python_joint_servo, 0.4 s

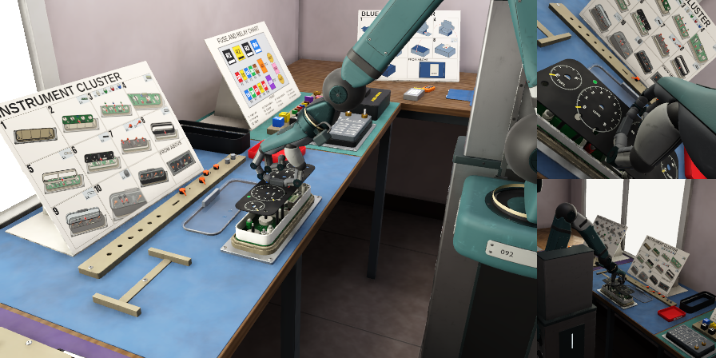R joints 90 9 136 -4 0, 78 -447 82, 0 -3 -100, 1 -100 3, 15, tips 18 26 107, 17 66 108, 6 45 63. Torso joints 506. Base. Camera 882 -103 514, -82 -37 -43, -41 91 -1
arm.servo_j([1.565, 0.165, 2.366, -0.067, -0.007])
arm.gripper.move(0.015)
arm.move_thumb(0.018, 0.026, 0.107)
arm.move_index(0.017, 0.066, 0.108)
arm.move_middle(0.006, 0.045, 0.063)
torso.move(0.506)
base.move(0.000, 0.000, 0.000)

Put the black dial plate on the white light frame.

arm.servo_j([1.549, 0.191, 2.357, -0.073, 0.002])
arm.gripper.move(0.000)
arm.move_thumb(0.018, 0.033, 0.103)
arm.move_index(0.019, 0.057, 0.104)
